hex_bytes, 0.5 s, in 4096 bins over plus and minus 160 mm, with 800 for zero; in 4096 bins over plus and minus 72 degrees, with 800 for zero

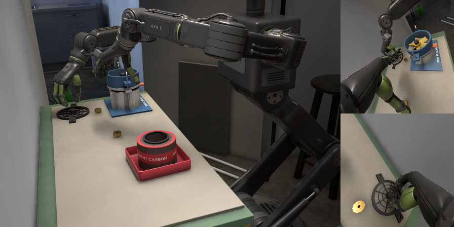R -383 426 1200, 0 100 0, -70 0 -72, 34, tips 15 23 124, 24 71 126, 6 71 126, -10 40 66, -21 39 60. L -175 320 1079, 0 100 1, 79 1 -61, 96, tips 15 28 114, 22 -121 114, 4 -122 115, -12 -122 112, -28 -116 93. Base. Camera 486, -2 38 93, 100 4 0

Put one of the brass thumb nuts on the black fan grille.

80F7FC95A80B8127E3C888008487FD8017A57FA8007937FB800800800800800800800800800800800800000800800800800800800800800800800800800800800800800800800
